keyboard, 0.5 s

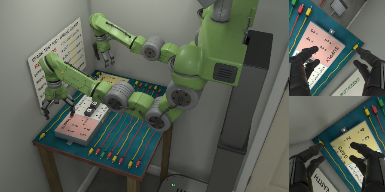R -201 944 1432, 7 99 14, 60 7 -80, 64, tips 18 -40 147, 18 40 147, -18 40 147, -18 -40 147. L -361 946 1006, -2 100 -7, -97 -3 -23, 88, tips 18 52 147, 18 -52 147, -18 -52 147, -18 52 147. Base. Camera 1092, 1 64 77, 100 -2 0

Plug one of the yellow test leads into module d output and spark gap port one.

R> a18 f30 w40 i9 q24 l9 L> a42 f31 s24 k8 e22 l1 x6 thumb 0 -3 0 index 0 -1 0 middle 0 -1 0 ring 0 1 0
